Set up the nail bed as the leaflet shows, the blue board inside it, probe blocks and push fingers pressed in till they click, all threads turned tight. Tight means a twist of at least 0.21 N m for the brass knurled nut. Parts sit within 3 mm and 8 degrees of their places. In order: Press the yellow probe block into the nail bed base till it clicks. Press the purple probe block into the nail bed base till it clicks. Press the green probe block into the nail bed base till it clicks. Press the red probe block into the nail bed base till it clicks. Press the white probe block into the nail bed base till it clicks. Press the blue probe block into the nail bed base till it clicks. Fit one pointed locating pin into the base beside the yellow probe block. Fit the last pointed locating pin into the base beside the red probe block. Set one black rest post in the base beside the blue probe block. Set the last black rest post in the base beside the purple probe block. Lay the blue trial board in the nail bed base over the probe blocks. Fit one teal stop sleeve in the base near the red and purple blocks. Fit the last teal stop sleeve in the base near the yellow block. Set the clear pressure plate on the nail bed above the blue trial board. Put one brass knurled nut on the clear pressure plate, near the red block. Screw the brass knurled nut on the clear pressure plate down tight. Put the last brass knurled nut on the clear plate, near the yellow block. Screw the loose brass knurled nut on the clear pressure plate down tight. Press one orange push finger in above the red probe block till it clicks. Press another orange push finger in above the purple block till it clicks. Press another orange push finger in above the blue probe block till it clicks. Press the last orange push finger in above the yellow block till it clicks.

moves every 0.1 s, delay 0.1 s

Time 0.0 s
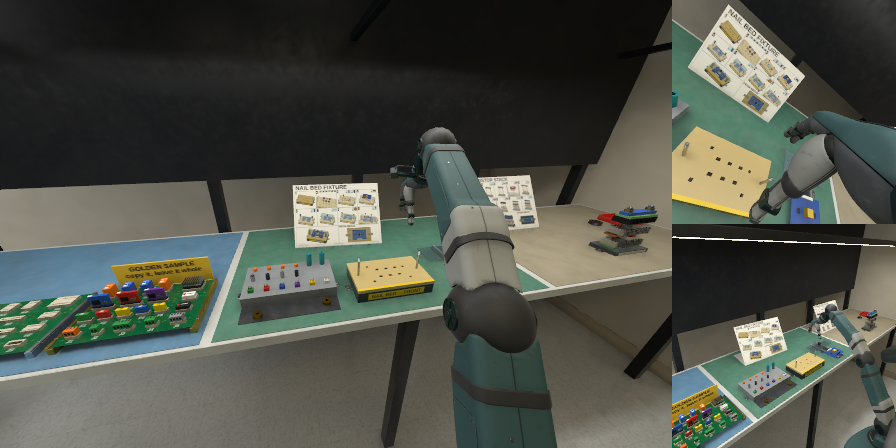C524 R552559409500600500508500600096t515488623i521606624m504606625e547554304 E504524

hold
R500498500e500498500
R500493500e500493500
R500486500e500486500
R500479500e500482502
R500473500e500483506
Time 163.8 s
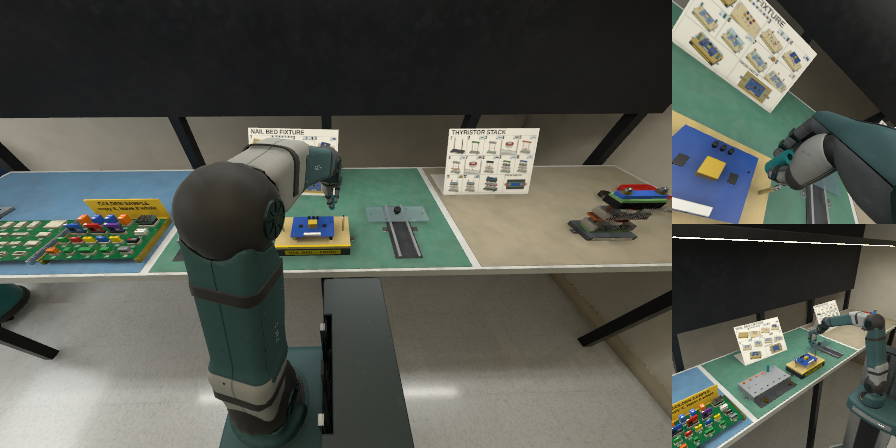C543 R496614404500600500525500597012t514531625i521559626m504558625e472533294 E408543

R516513495
R506512498500501500500
hold
hold
R501500500
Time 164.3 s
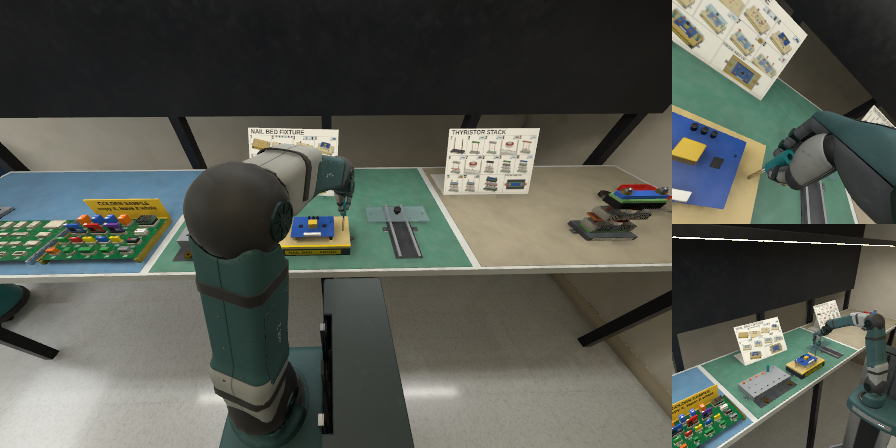C543 R504619402500600500531500595012t514531625i521559626m504558625e473533295 E408543

hold
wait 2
R499501501
R499502501
R499503501
R500504500
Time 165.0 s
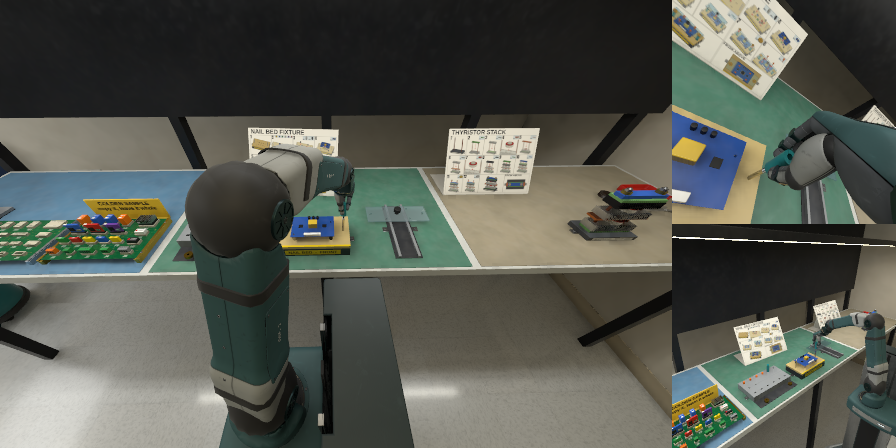C543 R504619402500600500531500595012t514531625i521559626m504558625e474533295 E408543

R500504500
R500503500t502511497m500498500
R500502500
hold
R500501500
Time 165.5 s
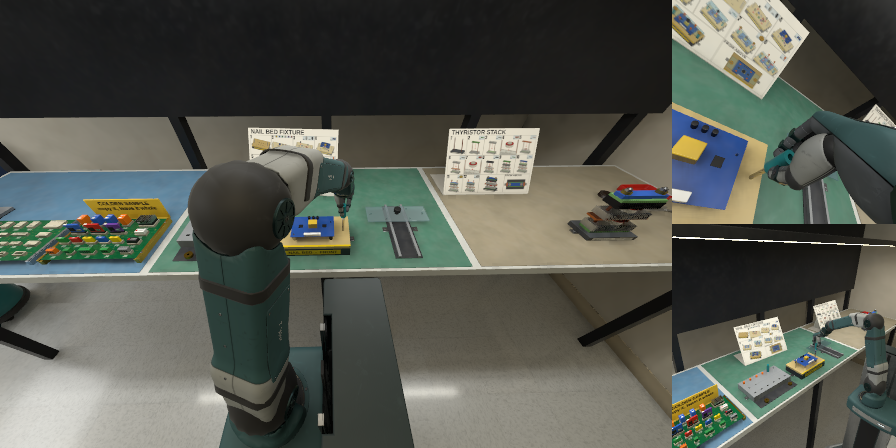C543 R504621402500600500531500595012t514532625i521559626m504558625e474533296 E408543

hold
hold
hold
R500504500
R501508500
R501511500
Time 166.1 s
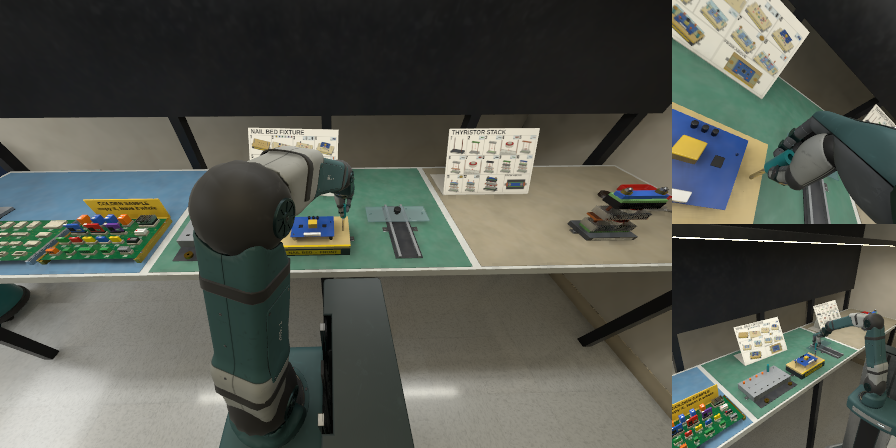C543 R504622402500600500531500595012t514532625i521559626m504558625e474534297 E408543

R501510500
R501506500
hold
R500500500
hold
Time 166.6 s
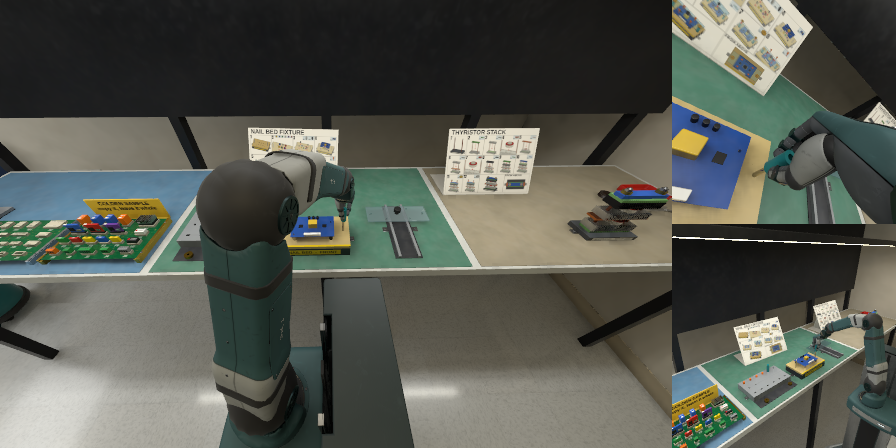C543 R504625402500600500531500595012t514532625i521559626m504558625e475534298 E408543

hold
hold
R500509500
R500518500
R500525500
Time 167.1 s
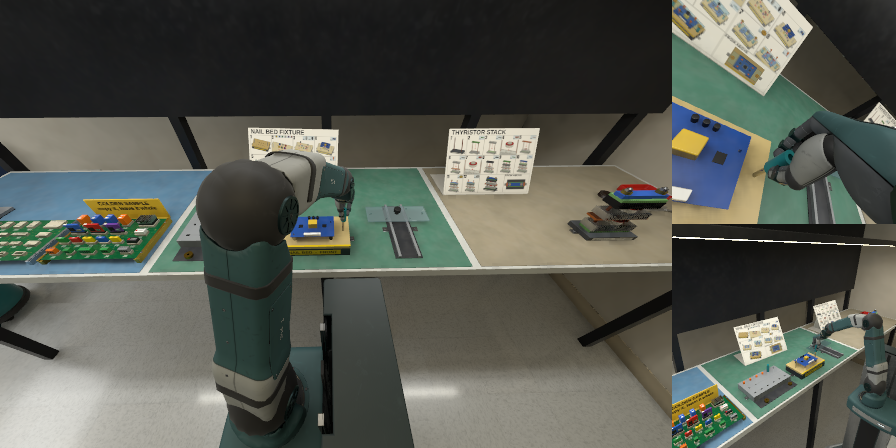C543 R504627402500600500531500595012t514532625i521559626m504558625e475534299 E408543

R500525500
R500522499
R500516500
R500509499
hold
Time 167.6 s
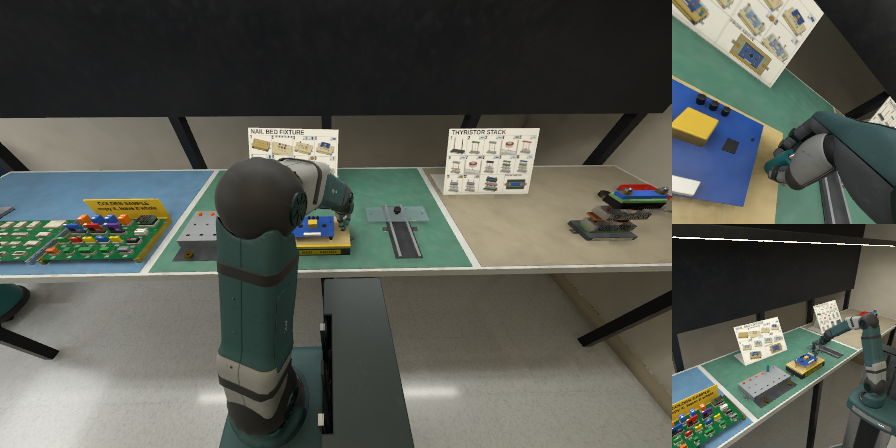C543 R504638402500600500531500595012t515532625i521559626m504558625e476536304 E408543

hold
R500501500
Rt502508498i500494498m500499499
Rt501503500i500498500m500499500
Rt500499500i500501500m500501500
Rt500497500i500503500m500503500
Rt500495500i500505500m500506500
Rt500490499i500512499m500511500
Rt500494499i500508499
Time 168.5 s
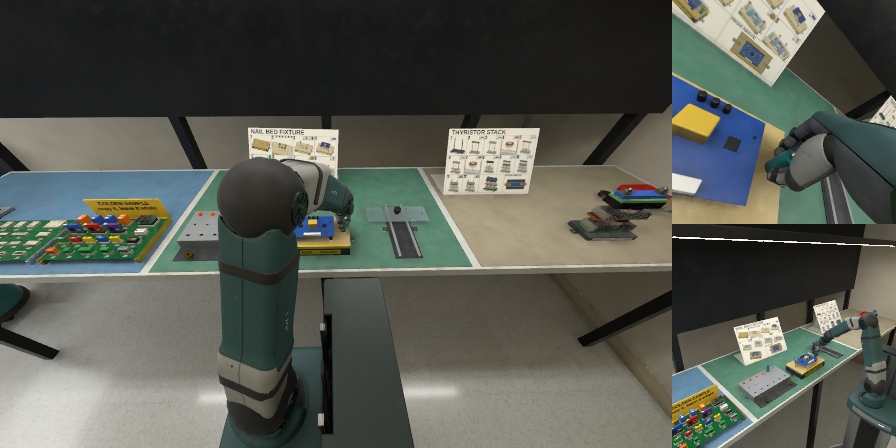C543 R504639402500600500531500595019t514528625i521563626m504561625e476536304 E408543

Rt501498499
Rt501501500
Ri500499500
R500498500
R500489500
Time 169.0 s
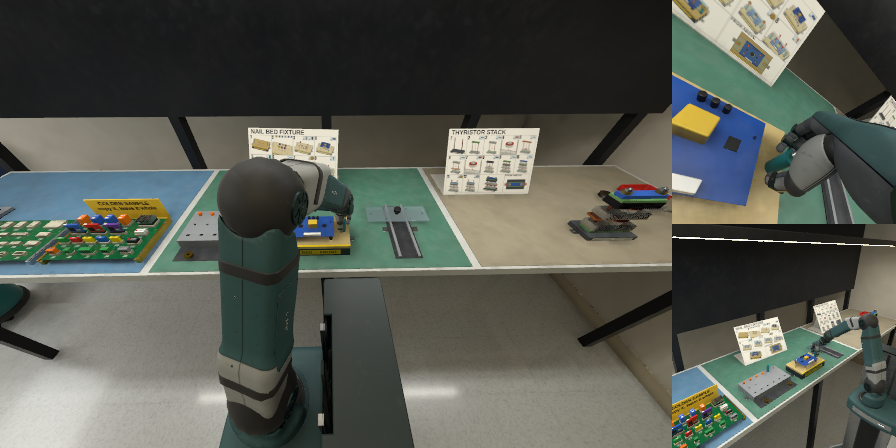C543 R504639402500600500531500595032t515523624i521570625m504570625e476536304 E408543

R498478501500499500500
R489470503500497500500
R476468506500495500500
R461476511500492500500
R450486514500489500500
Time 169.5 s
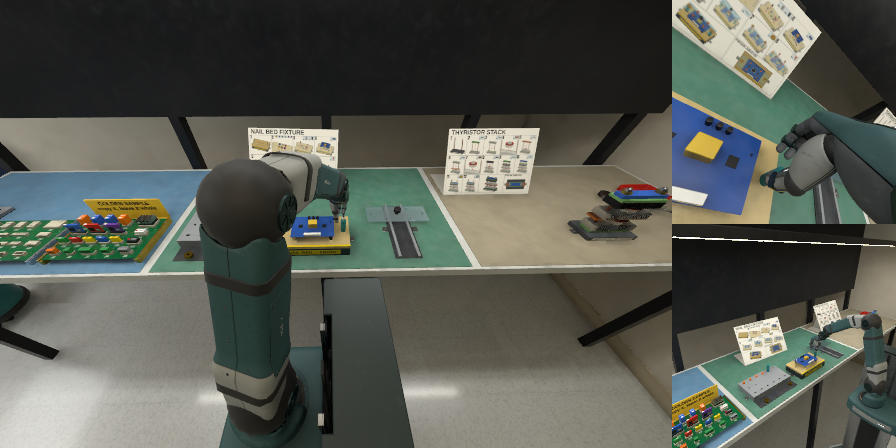C543 R498626404500600500526500596032t515524624i521570625m504570625e474534299 E408543

R444494515500488500500
R442497515500488500500
R442498515500488500500
R441498516500488501500
R441499516500489501500
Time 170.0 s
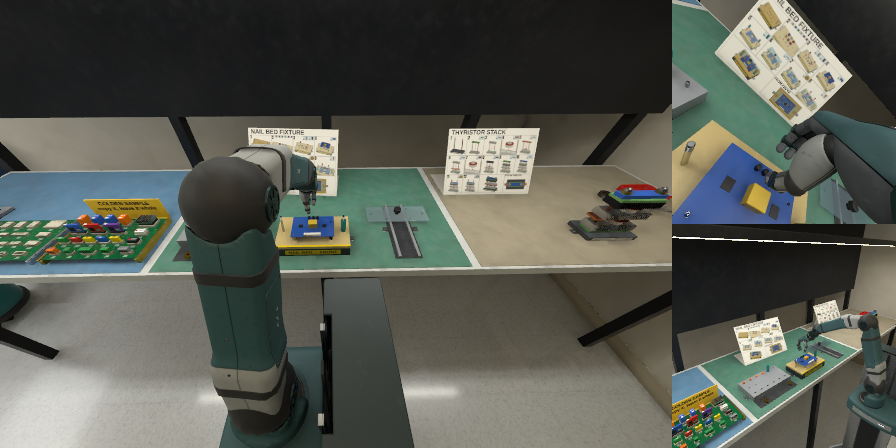C543 R471623411501600500505500600032t515524624i521570625m504570625e469535301 E408543

R440500515500489501500
R440501515500489500500
R441501515500489500500
R442503515500490501500
R442504515501490501500
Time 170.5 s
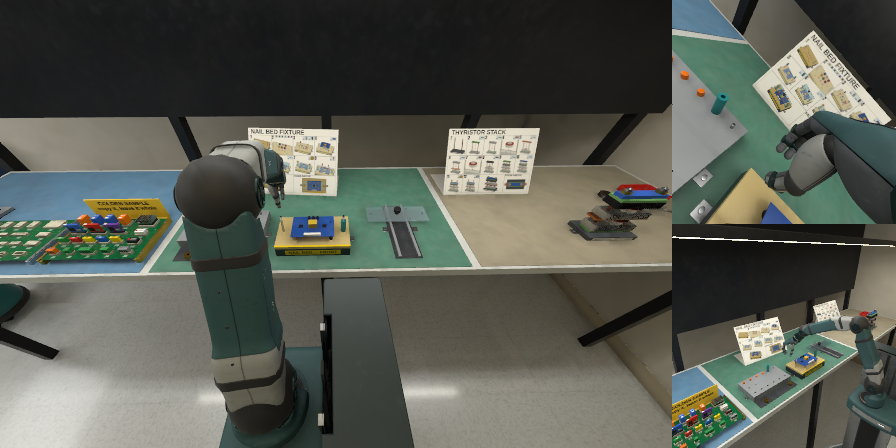C543 R442623419501600499485501599032t515524624i521570625m504570625e462538309 E408543

R441506515501491501500
R442509514500491501500
R445515513500492500500
R451520512501493500500
R467527508501495500500
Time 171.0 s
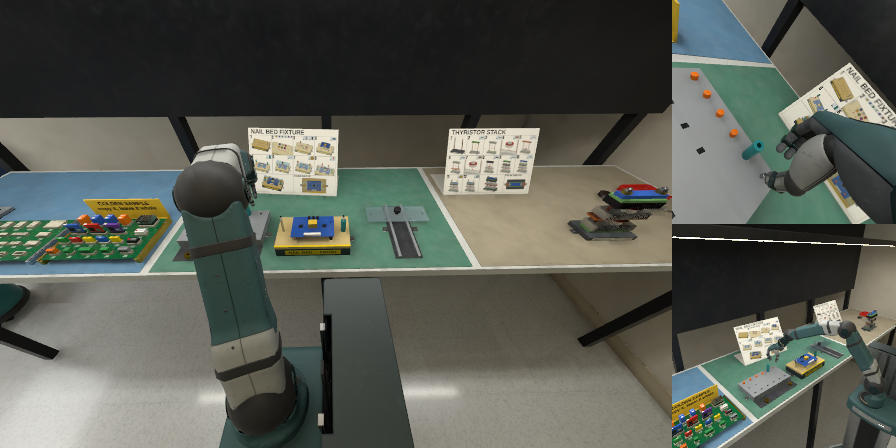C543 R414628427500600499470501595032t515524624i521570625m504570625e452546320 E408543

R483531503
R494528500
R498520500
R499510500
hold
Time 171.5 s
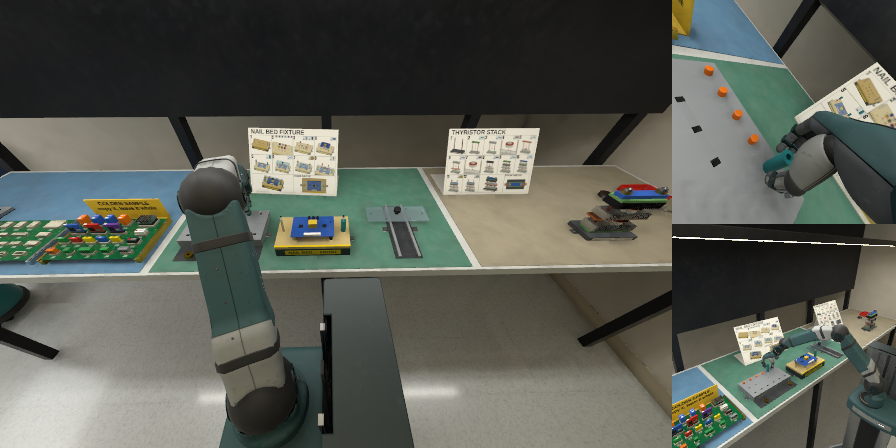C543 R407641429500600500467500594032t515524624i521570625m504570625e447552327 E408543

R500500499500500500500
hold
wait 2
Rt500504500i500496500m501495500
hold
Rt500504500i500495500m500495500
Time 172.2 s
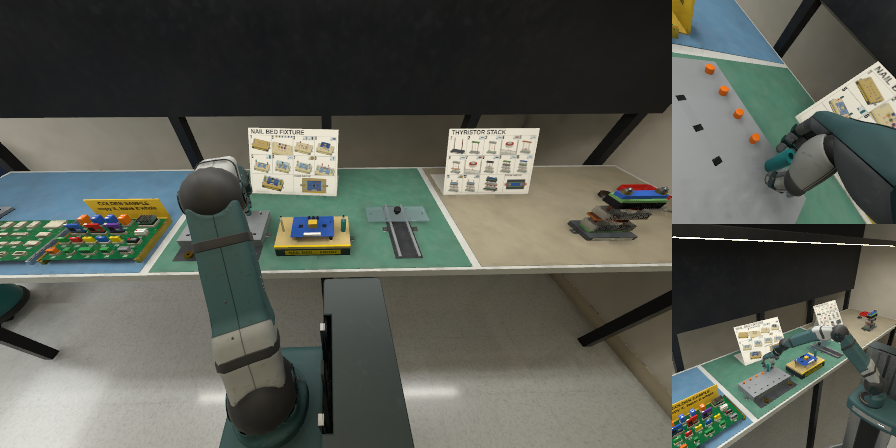C543 R407641429500600500467500594030t515524624i521569625m504569625e447552327 E408543

Rt500504500i500495500m500495500
Rt500504500i500495500m500495500
Rt500504500i500495500m500495500
Rt500504500i499500500m500495500
Rt500504500i500501500m500495500
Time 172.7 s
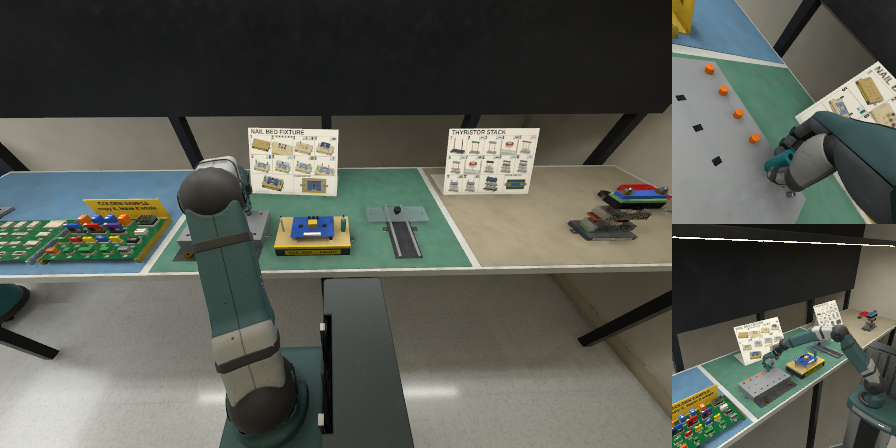C543 R407641429500600500467500594016t516531624i521562626m504561625e447552327 E408543

Rt500499500m500497500
Rt500503499i500495499m500499499
Rt500506498i500493498m500498498
R500500500t500504499i500496499m500499499
R500494500t500505499
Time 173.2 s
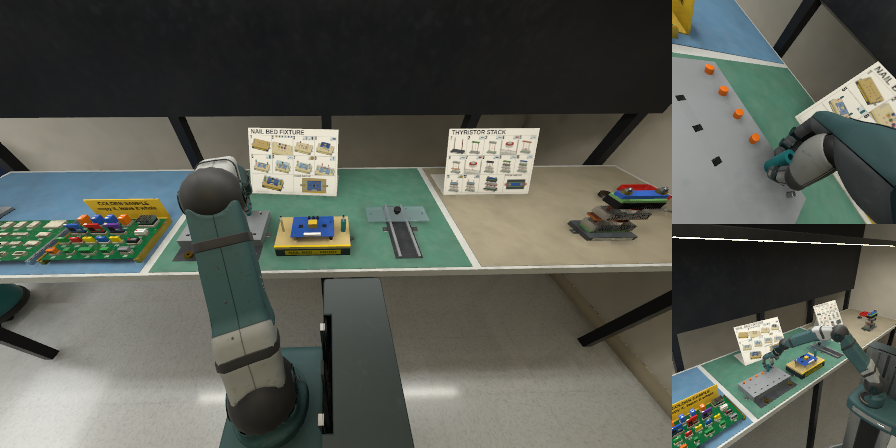C543 R407641429500600500467500594013t516532624i521561625m504558625e447552327 E408543

R500484500i499496499
R502470498t500506498m500498499
R506459496500501500500i499495499
R514454491500502500500i500495499
R524456484500503500500
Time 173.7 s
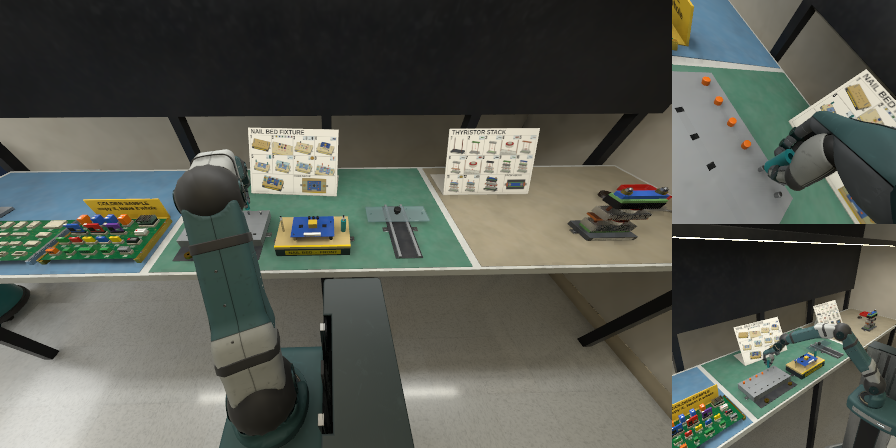C543 R408631428500600500467500594013t515532624i521561626m504558625e449549323 E408543

R533464478500504500500
R539474474500505500500t500507498i500495498
R543483471499506500500t500508498i499494498m500497499
R546490470499507500500t501509498
R547495469499508500500
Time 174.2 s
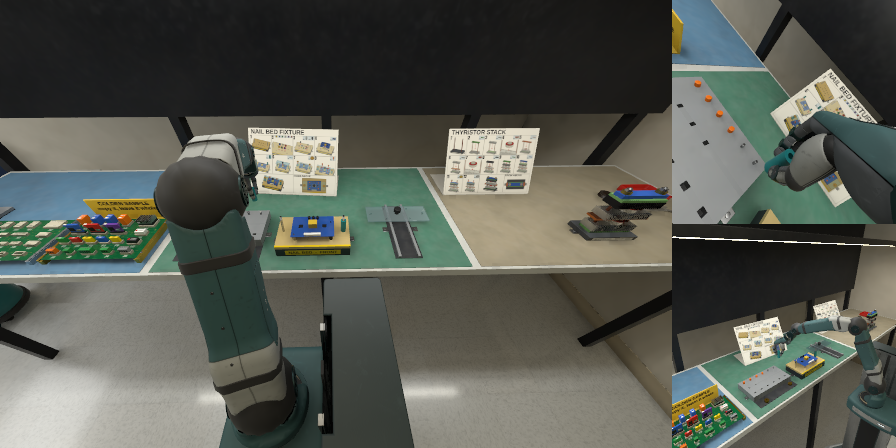C543 R424614417500600501475499597012t515532624i521561625m504558625e457538307 E408543

R546499470499508500500
R541503474499507499500
R535508479499506499500
R525513486
R513515493500502500500t500507498m501498499
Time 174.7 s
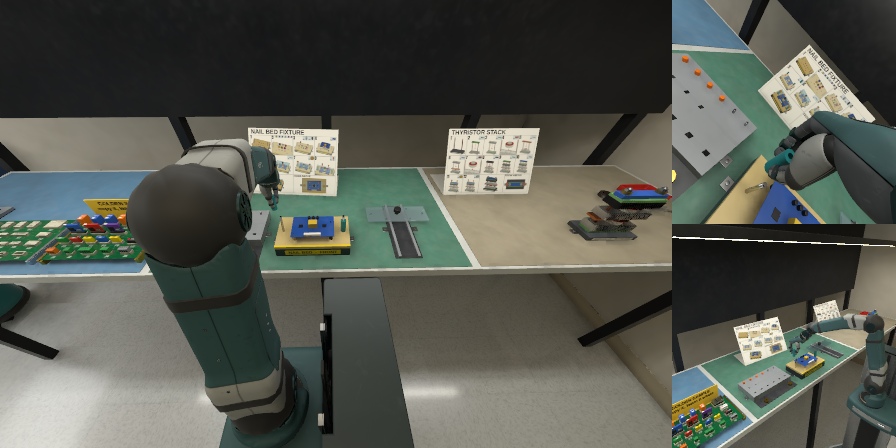C543 R445614403500600500487500599012t515533624i521561625m504558625e464532292 E408543

R504512499500501500500t500506499i500495499
R502507500
hold
hold
hold
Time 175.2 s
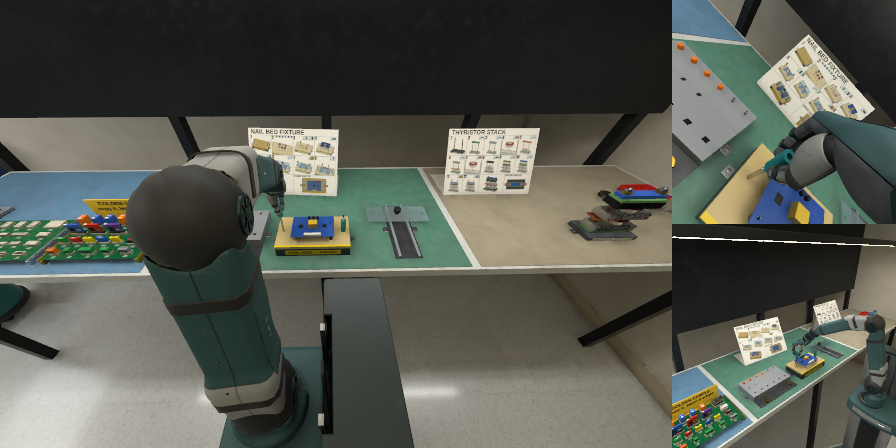C543 R448619401500600500489500599012t515532625i521561626m504558625e464532291 E408543

hold
R499500501
R498501501
hold
R499501500
R500501500
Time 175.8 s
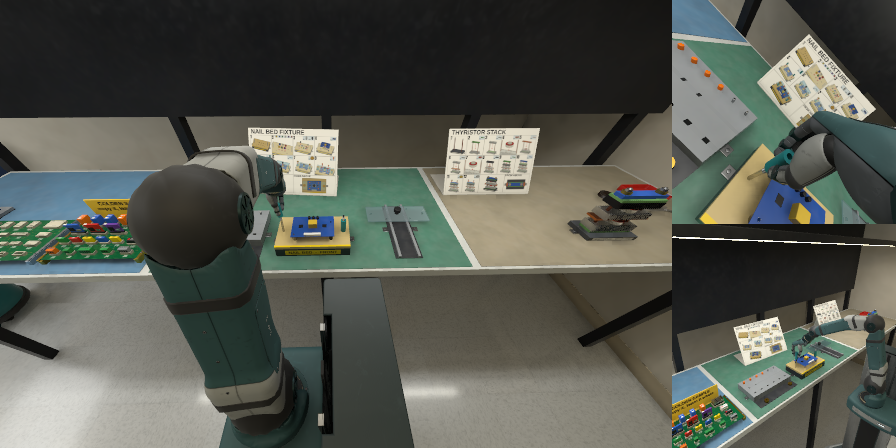C543 R448619401500600500489500599012t515532625i521561626m504558625e464532292 E408543

R500503500
R500503500
R500503500t501507498m500499500
R500503500
R500503500
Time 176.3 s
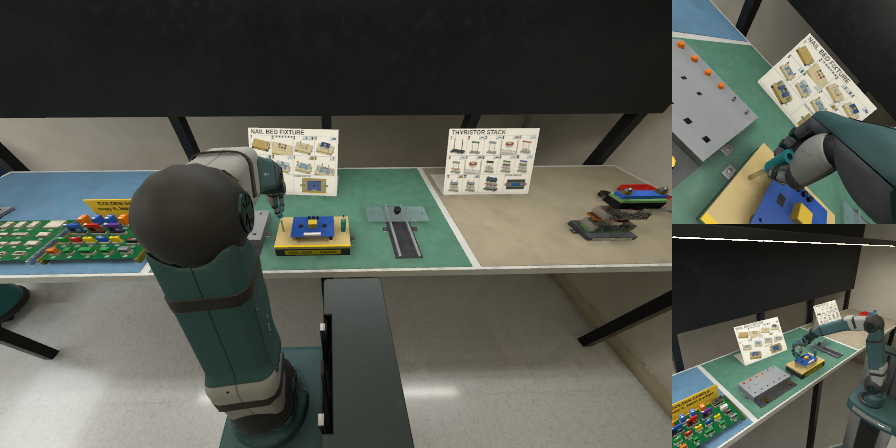C543 R448620401500600500489500599012t515532625i521561626m504558625e464532292 E408543

R500502500
hold
hold
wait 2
R500504500
R500509500
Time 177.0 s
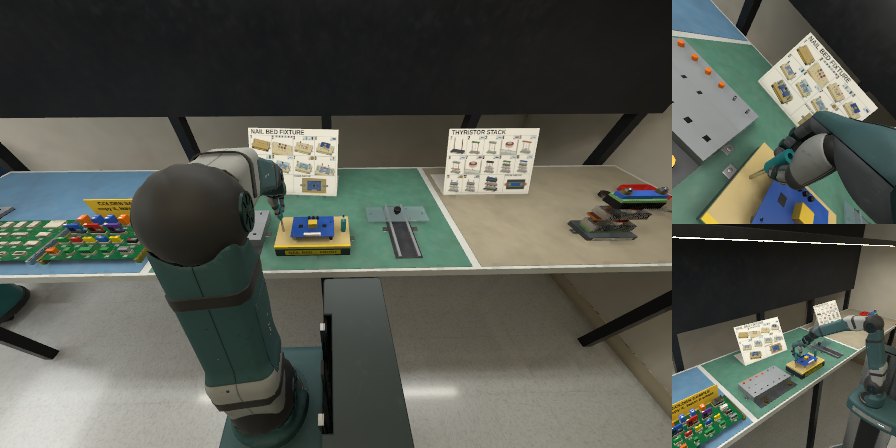C543 R448621401500600500489500599012t515532624i521561626m504559626e464532293 E408543

R501511500
R501510499
hold
R500502500
hold
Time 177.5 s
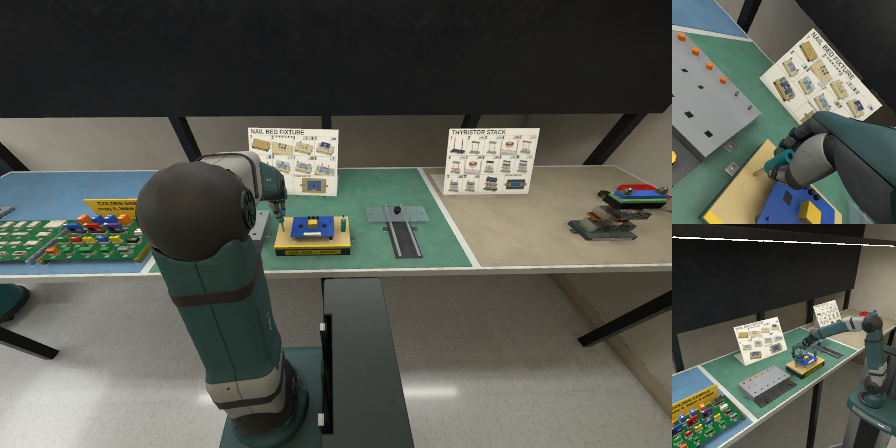C543 R448625401500600500489500599012t515532624i521561626m504559626e464533294 E408543

hold
hold
R500509500
R500518500
R500524500
R500525500
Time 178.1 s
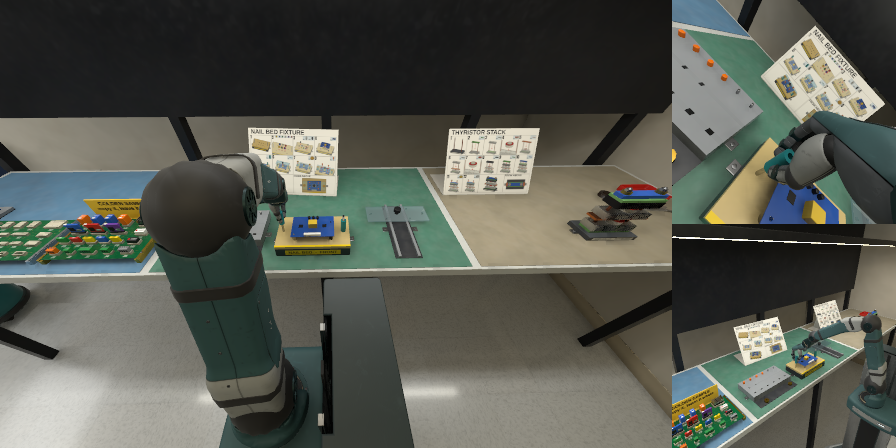C543 R448629401500600500489500599012t515532624i521561626m504559626e464533296 E408543

R500522499
R500517499
R500508500
hold
R500501500
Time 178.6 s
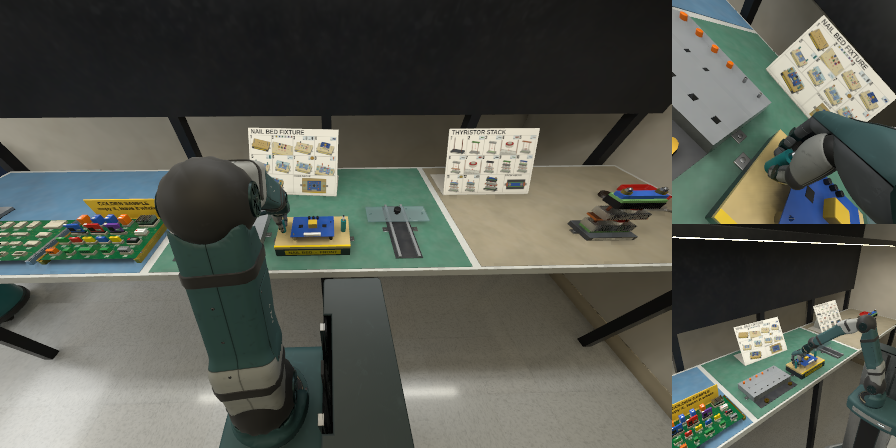C543 R448638401500600500489500599012t515532624i521561626m504559626e463535301 E408543

Rt501506498
Rt501505499i500496499
Rt500502500i500499500m500499500
Rt500499500i500501500m500501500
Rt500497500i500503500m500504500
Rt500495500i500505500m500506500
Rt500491500i500509500m500511500
Rt500494500i500507500m500508500
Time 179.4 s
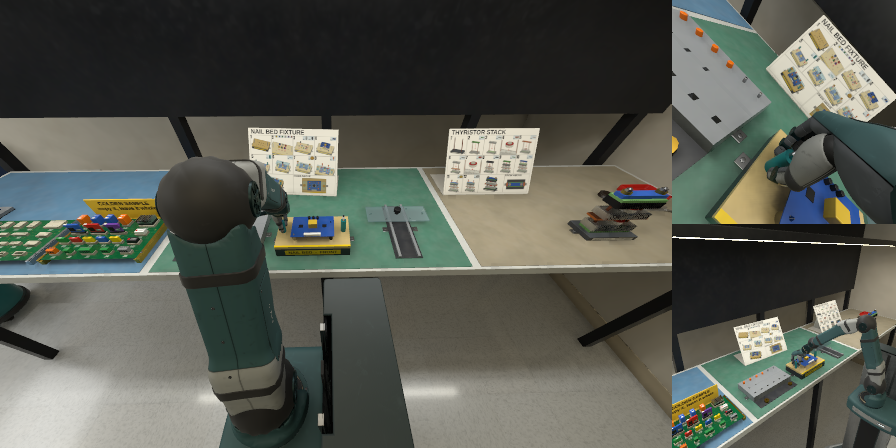C543 R448639401500600500489500599019t515529625i521564626m504562626e463535301 E408543

Rt500497500i500503500
hold
hold
R500498500
R500490500
R500480501
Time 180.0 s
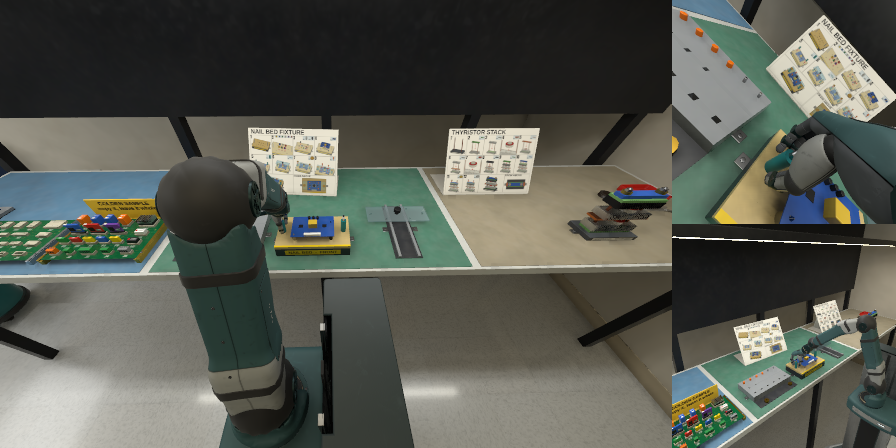C543 R448638401500600500489500599032t515523625i521570626m504570626e463535301 E408543

R499467503
R499461508
R497467524
R495480540
R493491549
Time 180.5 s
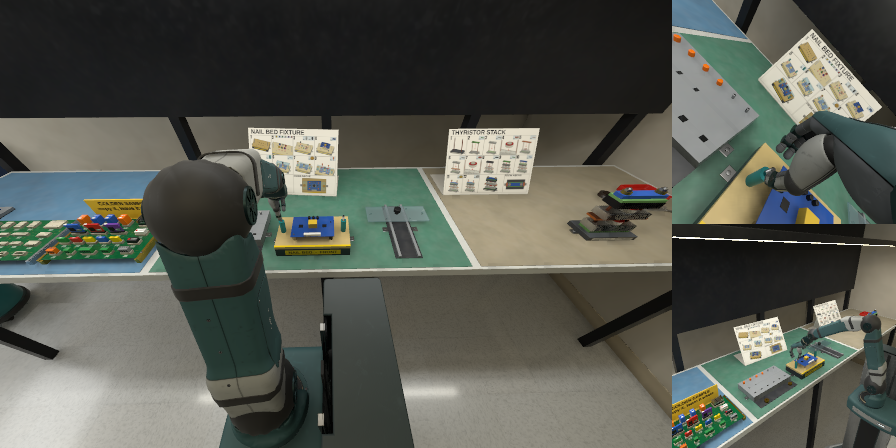C543 R448623406500600500489500599032t515523625i521570626m504570626e463533298 E408543

R493496548
R494498541
R496500534
R497500525
R498500517
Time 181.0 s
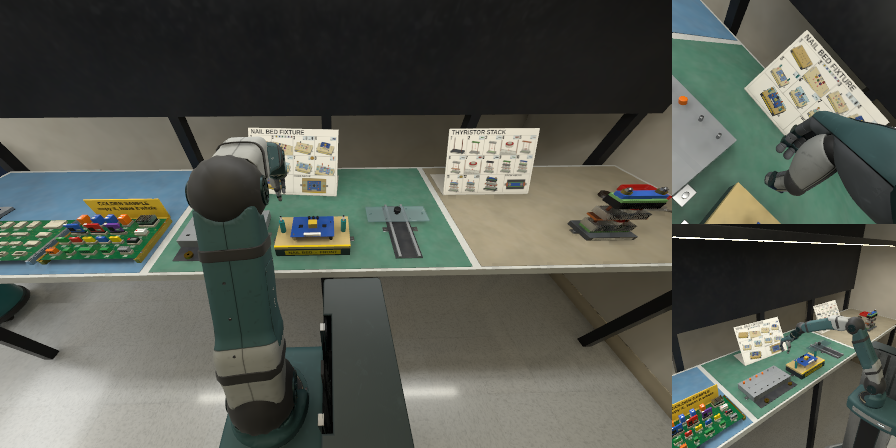C543 R445621427500600499489501599032t515523625i521570626m504570626e461542316 E408543

hold
R499500502
hold
R500500500
hold
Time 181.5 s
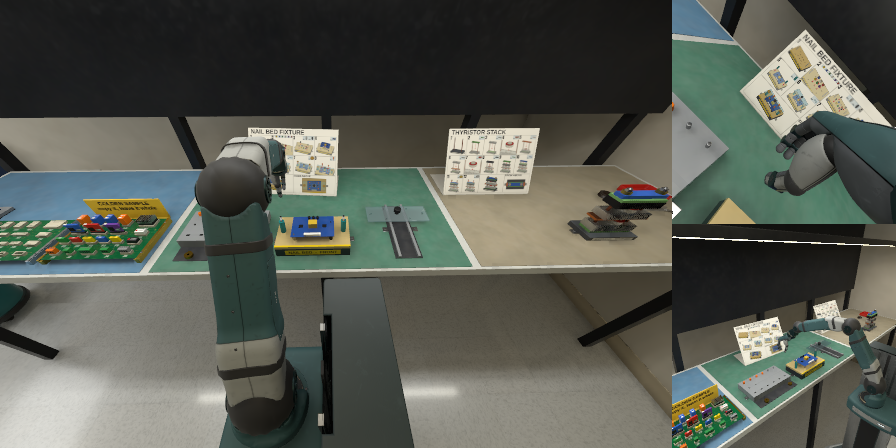C543 R444621432500600500489500599032t515523625i521570626m504570626e461544319 E408543

B496500500
B488500500
B478500500
B469500499
B461500499
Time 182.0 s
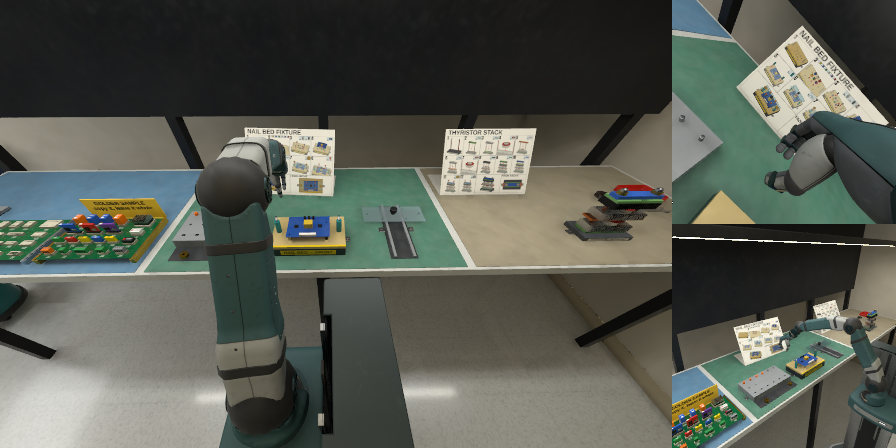C543 R444621432500600500489500599032t515523625i521570626m504570626e460544319 E408543

B453500499
B446500499
B440500499
B434500499
B430500498
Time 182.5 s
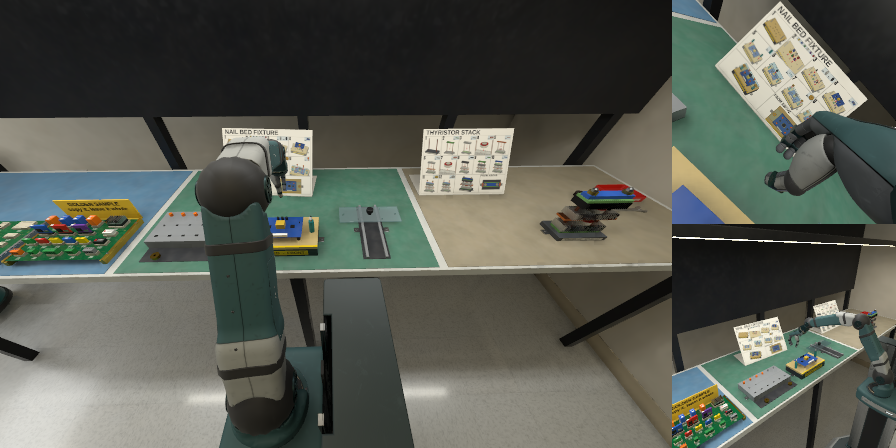C543 R444621432500600500489500599032t515523625i521570626m504570626e458544319 E408543

B427500498
B426500498
B426500499
B427500499
B429500499
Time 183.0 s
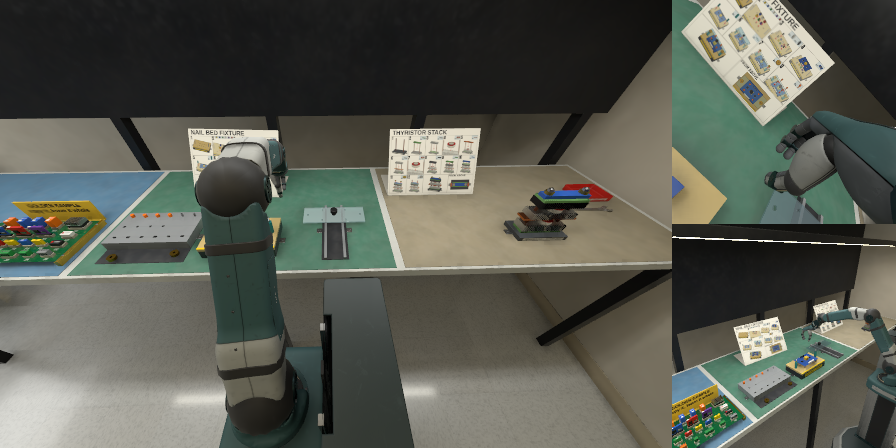C543 R444621432500600500489500599032t515523625i521570626m504570626e457544319 E408543

B432500498
B436500498
B442500499
B448500499
B454500499
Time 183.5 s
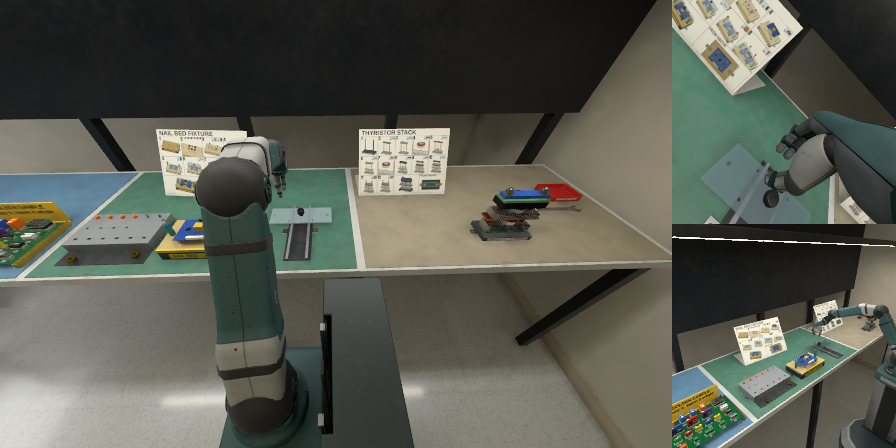C543 R444621432500600500489500599032t515523625i521570626m504570626e458544319 E408543

B463500499
B471500500
B481500500
B490500500
hold
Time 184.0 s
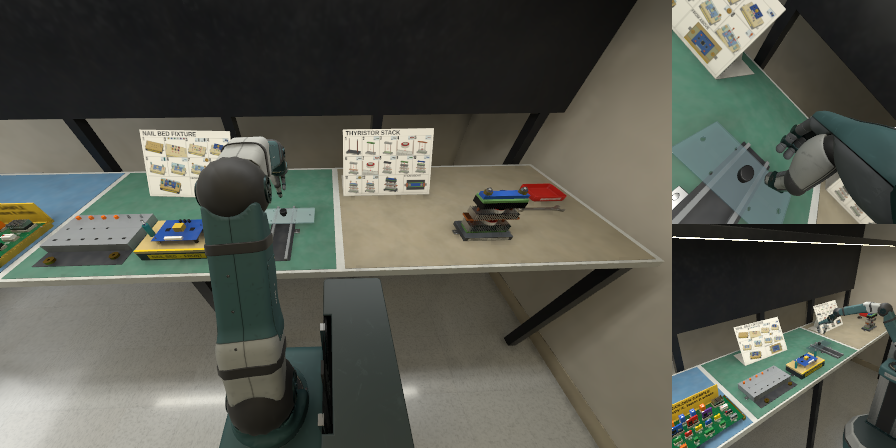C543 R444621432499600500489500599032t515523625i521570626m504570626e460544319 E408543

hold
hold
hold
R495504500500499500500t500495500i500505500m500505500
R490511501500498500500
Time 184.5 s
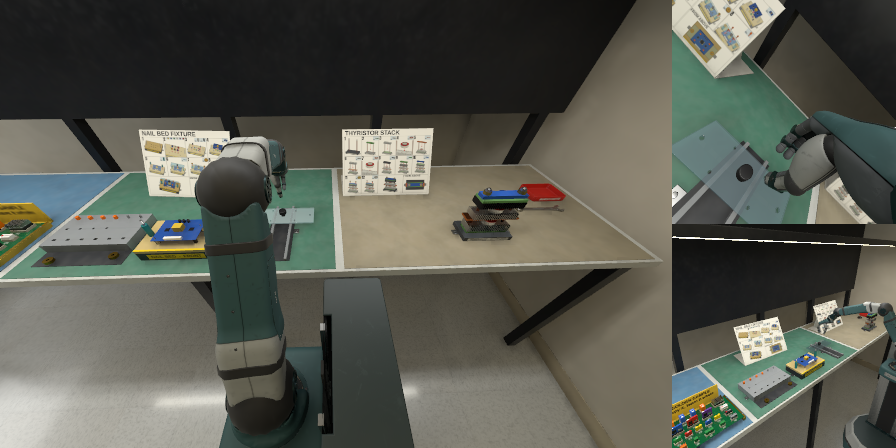C543 R444621432500600500489500599032t515523625i521570626m504570626e461544319 E408543

R491523501
R496532500500499500500
R499534499
R499529500
R499523500
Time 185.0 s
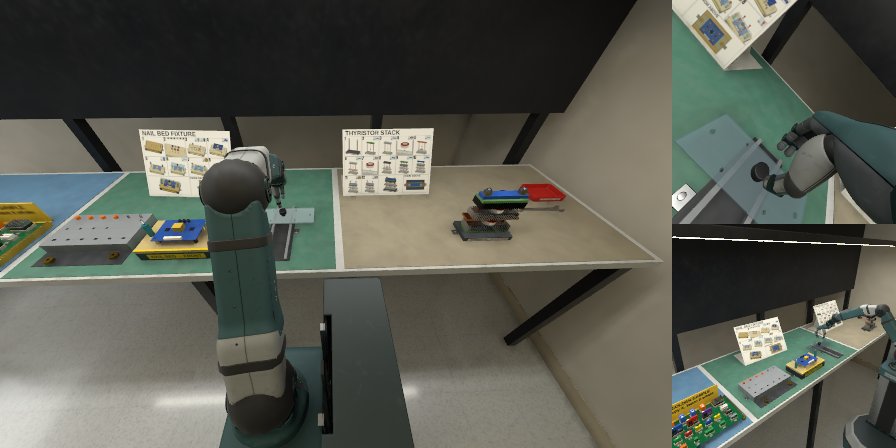C543 R441634432500600500487500599041t515519625i521575626m504575626e460546323 E408543

R500515500
R500508499
hold
R500500500
hold
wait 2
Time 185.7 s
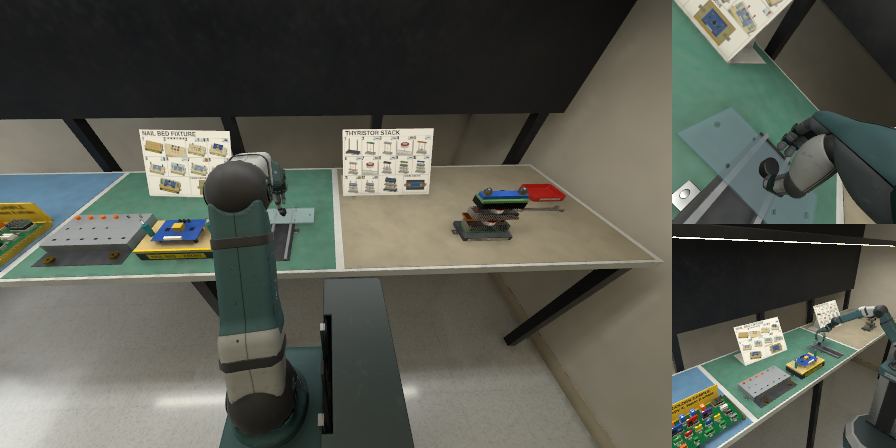C543 R441640432500600500487500599041t515519625i521575626m504575626e459548325 E408543

hold
R501508500
R501516501
R501518501
R500514500
R500508499
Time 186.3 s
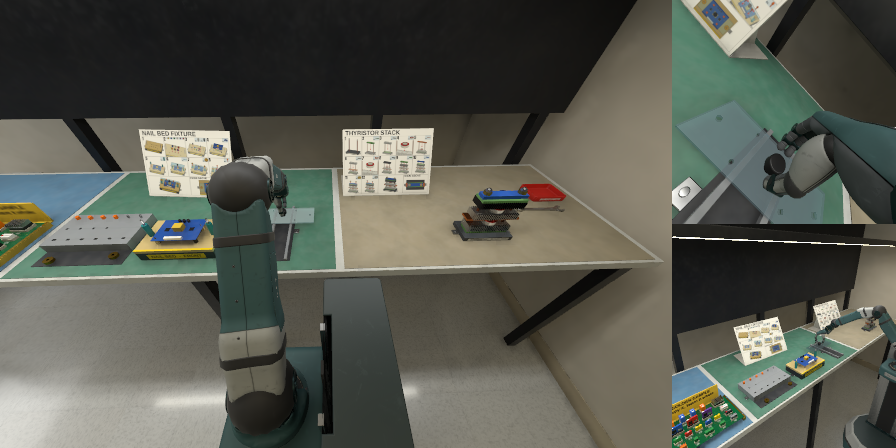C543 R441645432500600500487500599041t515519625i521575626m504575626e459550327 E408543

R500503500
hold
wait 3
Rt500507500i500492500m500494500
hold
Rt500507500i500492500m500494500
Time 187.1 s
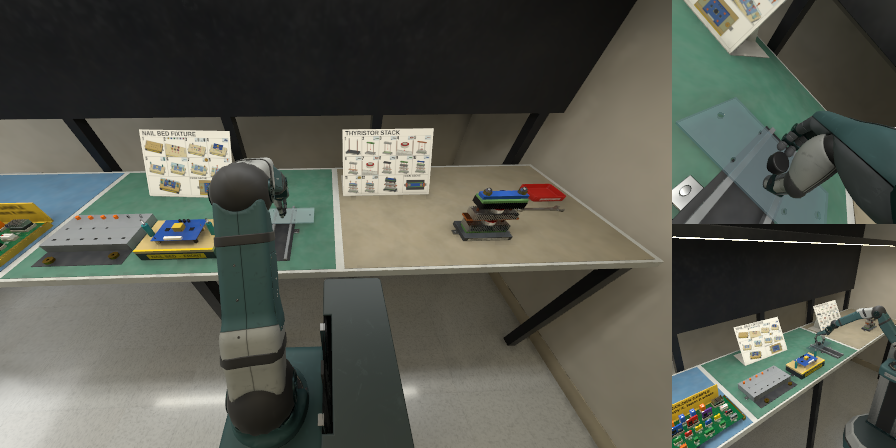C543 R441647432500600500487500599038t515520625i521573626m504574626e459551328 E408543

Rt500505500i500492500m500494500
Rt500505500i500497499m500494500
Rt500500499m500494500
Rt500503499i499494498m500499499
Rt501508498i499491498m500498498
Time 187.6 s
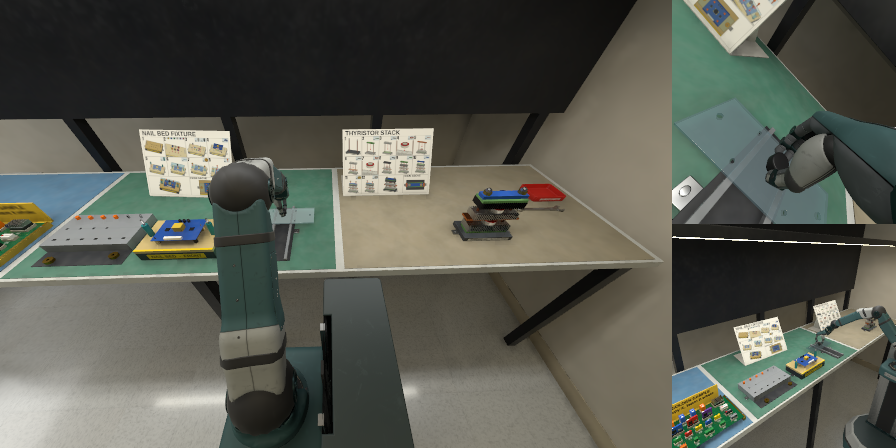C543 R441647432500600500487500599025t515525625i522565626m504565626e459551328 E408543

R500498500t501512498i499491499
R500490500
R500480499i500492498
R500466498t501511497i500491497m500497499
R500456495t501512497i500490497
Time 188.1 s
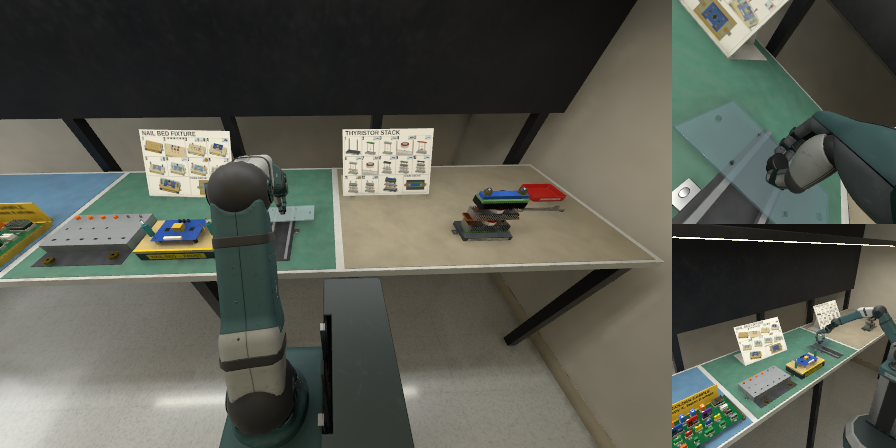C543 R441642432500600500487500599023t515526625i521564626m504565625e459549326 E408543

R501452489t501513497i499490497
R501454481t501514497
R501459471500499500500i499490497
R501467463
R501477457499499500500t502513496
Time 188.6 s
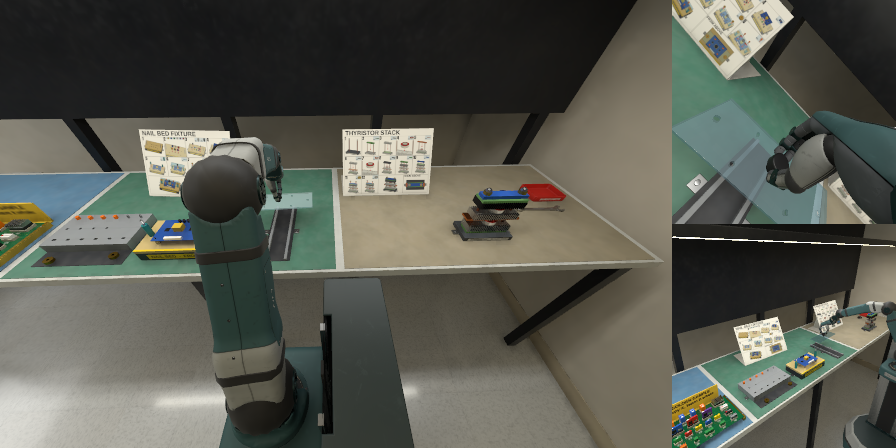C543 R442619423500600501486499599023t514527625i521564626m504565625e461540313 E408543

R501487456499499500500
R501495460
R501498467499499500500
R501500476
R500500484
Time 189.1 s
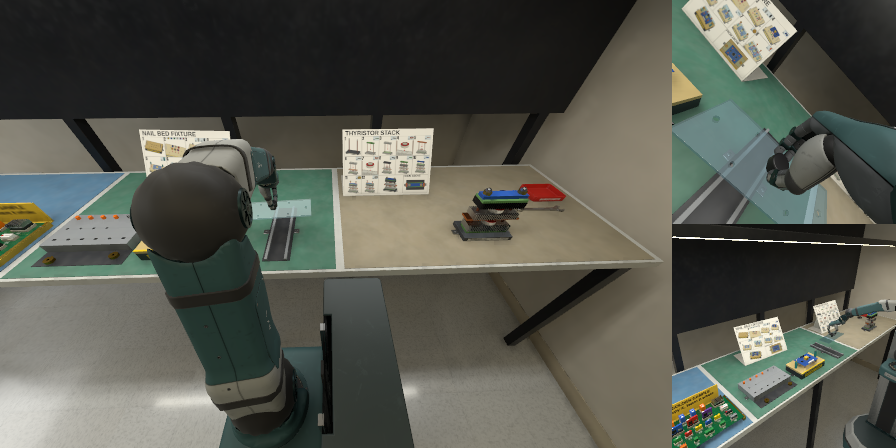C543 R443614403500600501485499599022t514527624i521564626m504565625e463533294 E408543

R500500492
R500500497
hold
R500499500
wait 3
Rt503513497i499489497
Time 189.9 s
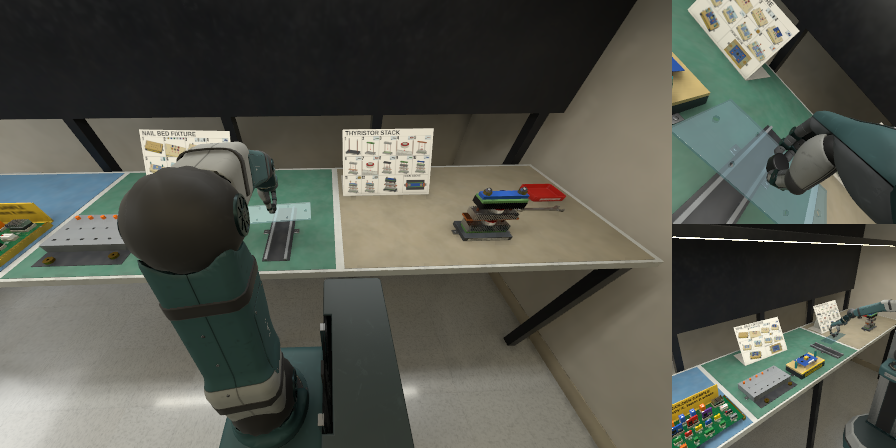C543 R443615400500600500485500599022t514527624i521564626m504565625e464532290 E408543

B505500500
B514500500
B525500500
B535500500
B544500500
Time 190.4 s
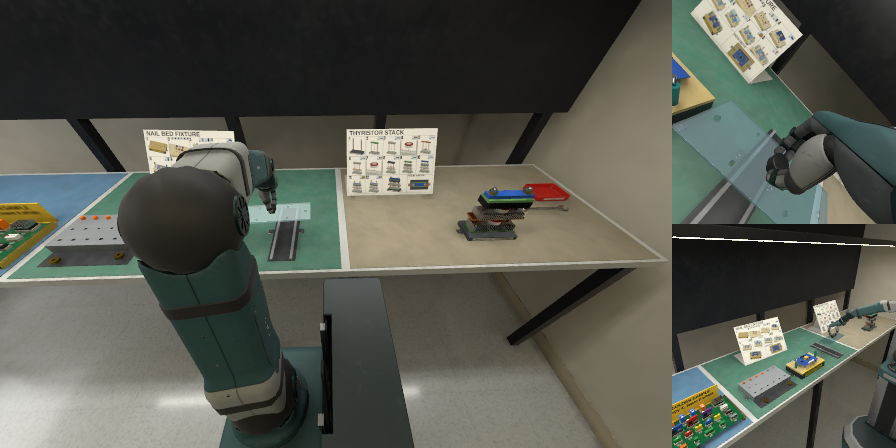C543 R442615400500600500485500599023t515527624i521564626m504565625e465532290 E408543

B553500501
B560500501
B565500501
B568500501
B572500501
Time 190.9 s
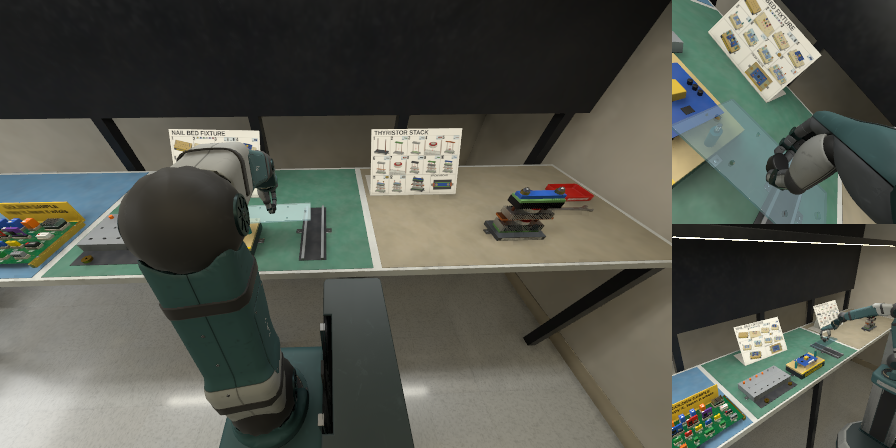C543 R443615400500600500485500599023t515527624i521564626m504565625e467532290 E408543

B573500501
B571500501
B569500501
B564500500
B559500500
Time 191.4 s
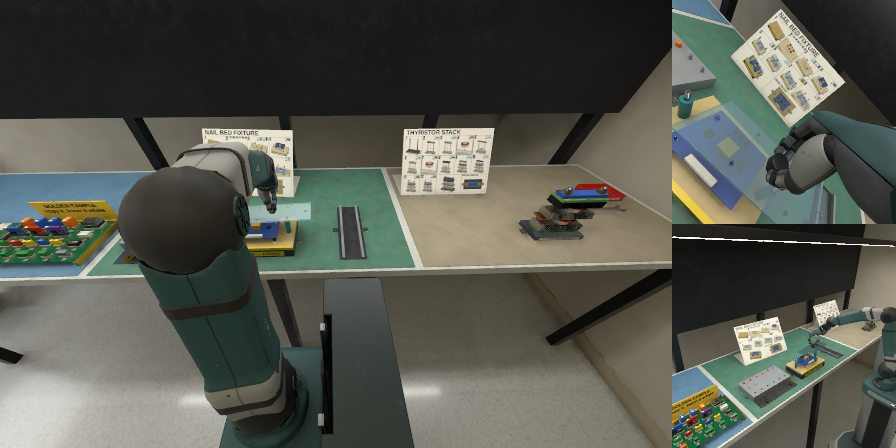C543 R443615400500600500485500599023t515527624i521564626m504565625e467532290 E408543

B552500500
B544500501
B535500501
B524500500
B514500500
